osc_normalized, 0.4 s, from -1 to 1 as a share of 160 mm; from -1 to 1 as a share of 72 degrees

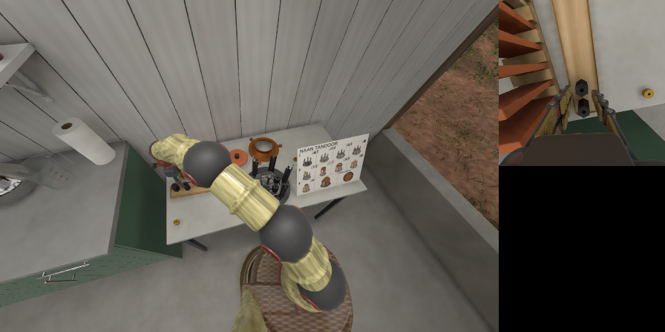R 465 580 97, 0 0 -100, -99 -12 0, 42. Base. Camera 47 201 923, 54 1 -84, 3 -100 1

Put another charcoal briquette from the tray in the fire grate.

[-0.006, 0.003, -0.251, 0.000, 0.000, 0.000, 0.36, 0.000, 0.000, 0.000]
